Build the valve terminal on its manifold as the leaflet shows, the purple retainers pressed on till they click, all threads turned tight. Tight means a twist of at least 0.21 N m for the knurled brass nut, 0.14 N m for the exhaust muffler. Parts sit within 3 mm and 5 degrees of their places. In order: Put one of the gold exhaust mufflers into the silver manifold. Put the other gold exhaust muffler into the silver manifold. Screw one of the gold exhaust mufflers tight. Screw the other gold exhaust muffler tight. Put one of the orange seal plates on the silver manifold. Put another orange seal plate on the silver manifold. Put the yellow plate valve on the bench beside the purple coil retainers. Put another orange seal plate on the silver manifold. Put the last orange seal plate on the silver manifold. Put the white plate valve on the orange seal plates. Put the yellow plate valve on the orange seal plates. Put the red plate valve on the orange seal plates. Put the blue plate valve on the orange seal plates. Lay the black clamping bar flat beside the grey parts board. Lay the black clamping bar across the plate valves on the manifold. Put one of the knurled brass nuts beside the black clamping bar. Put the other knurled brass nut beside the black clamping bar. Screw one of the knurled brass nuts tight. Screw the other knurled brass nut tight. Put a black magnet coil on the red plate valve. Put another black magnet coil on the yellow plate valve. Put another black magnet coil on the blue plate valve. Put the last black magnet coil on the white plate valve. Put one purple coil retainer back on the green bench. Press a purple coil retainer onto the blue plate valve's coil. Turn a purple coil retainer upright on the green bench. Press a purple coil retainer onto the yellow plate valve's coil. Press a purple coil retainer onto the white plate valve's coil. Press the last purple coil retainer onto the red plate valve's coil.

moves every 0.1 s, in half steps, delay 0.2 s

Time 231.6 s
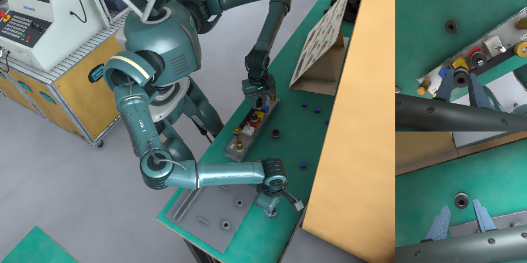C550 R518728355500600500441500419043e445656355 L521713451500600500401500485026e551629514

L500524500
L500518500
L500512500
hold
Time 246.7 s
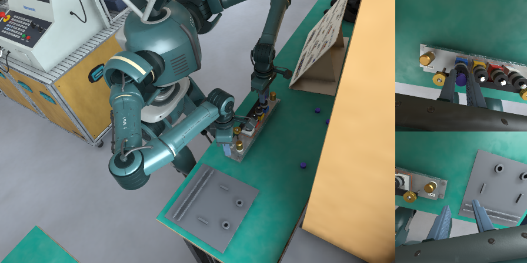C550 R489701398500600500490500401040e431645350 L527712459500600500441500419019e552627524

hold
L500500500
hold
L500502500499500498500
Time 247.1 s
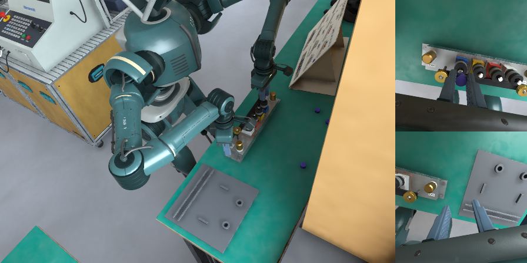C550 R489701398500600500490500401040e431645350 L527709459500600500441500419019e551625525

L501514502492500489500
L501524502484500479500
L498524501486500483500
L499518498
L502516499
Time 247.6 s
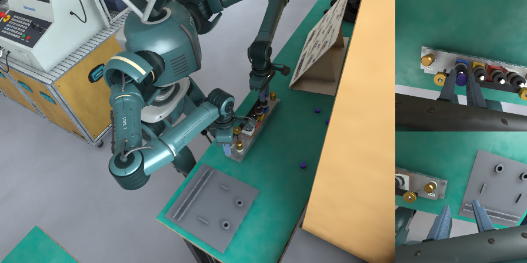C550 R489701398500600500490500401040e431645350 L527712460508600495441500419019e551626525

L502514499500500500510
L502516499
hold
hold
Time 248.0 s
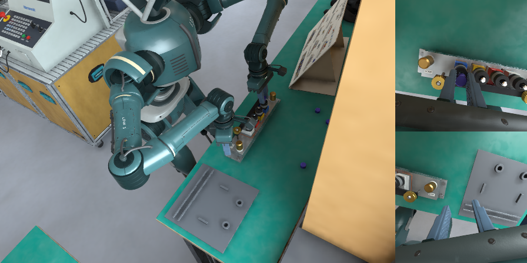C550 R488701398500600500490500401040e431645350 L527714459511599492441500419019e552627525

L498494501
L498478501
L497464504
L497470504
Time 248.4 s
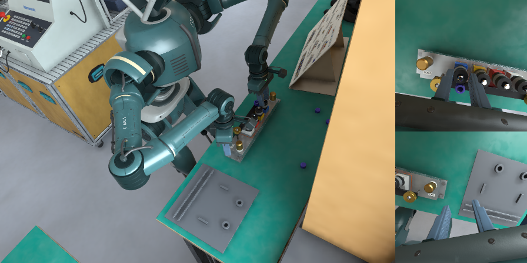C550 R489701398500600500490500401040e431645350 L527715459511599492441500419029e552628524

hold
hold
L502502499500500500471
L500500500
